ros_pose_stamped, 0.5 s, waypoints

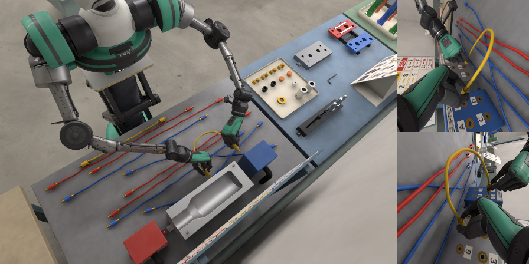R 573 73 49, 66 -1 -75, 0 100 -1, 5, tips 15 34 124, 15 62 125, 7 44 63, -10 43 56, -22 42 51. L 562 229 119, 67 0 -75, 0 100 0, 5, tips 15 -32 124, 16 -59 125, 7 -45 63, -10 -43 56, -22 -42 51. Base. Camera 752 -238 1068, -31 35 -89, 60 79 10
right_pose: {position: {x: 0.5734, y: 0.0726, z: 0.0495}, orientation: {x: 0.000, y: 0.935, z: -0.003, w: 0.355}}
right_gripper: {position: 0.0046}
right_thumb: {thumb_x: 0.0146, thumb_y: 0.0335, thumb_z: 0.1241}
right_index: {index_x: 0.0154, index_y: 0.0618, index_z: 0.1250}
right_middle: {middle_x: 0.0069, middle_y: 0.0445, middle_z: 0.0630}
right_ring: {ring_x: -0.0100, ring_y: 0.0434, ring_z: 0.0560}
right_little: {little_x: -0.0224, little_y: 0.0415, little_z: 0.0513}
left_pose: {position: {x: 0.5623, y: 0.2290, z: 0.1186}, orientation: {x: 0.002, y: 0.934, z: 0.001, w: 0.357}}
left_gripper: {position: 0.0048}
left_thumb: {thumb_x: 0.0153, thumb_y: -0.0320, thumb_z: 0.1241}
left_index: {index_x: 0.0157, index_y: -0.0590, index_z: 0.1252}
left_middle: {middle_x: 0.0069, middle_y: -0.0446, middle_z: 0.0627}
left_ring: {ring_x: -0.0100, ring_y: -0.0428, ring_z: 0.0556}
left_little: {little_x: -0.0220, little_y: -0.0422, little_z: 0.0507}
base: {forward: 0.0000, left: 0.0000, turn_left: 0.000}

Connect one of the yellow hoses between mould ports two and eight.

right_pose: {position: {x: 0.5848, y: 0.0720, z: 0.0514}, orientation: {x: -0.003, y: 0.944, z: -0.001, w: 0.331}}
right_gripper: {position: 0.0000}
right_thumb: {thumb_x: 0.0146, thumb_y: 0.0407, thumb_z: 0.1219}
right_index: {index_x: 0.0164, index_y: 0.0548, index_z: 0.1230}
right_middle: {middle_x: 0.0069, middle_y: 0.0446, middle_z: 0.0631}
right_ring: {ring_x: -0.0101, ring_y: 0.0435, ring_z: 0.0557}
right_little: {little_x: -0.0220, little_y: 0.0415, little_z: 0.0515}
left_pose: {position: {x: 0.5622, y: 0.2289, z: 0.1187}, orientation: {x: 0.002, y: 0.934, z: 0.000, w: 0.356}}
left_gripper: {position: 0.0000}
left_thumb: {thumb_x: 0.0176, thumb_y: -0.0492, thumb_z: 0.1188}
left_index: {index_x: 0.0189, index_y: -0.0424, index_z: 0.1186}
left_middle: {middle_x: 0.0068, middle_y: -0.0447, middle_z: 0.0626}
left_ring: {ring_x: -0.0101, ring_y: -0.0430, ring_z: 0.0553}
left_little: {little_x: -0.0217, little_y: -0.0422, little_z: 0.0507}
base: {forward: 0.0001, left: -0.0001, turn_left: 0.000}
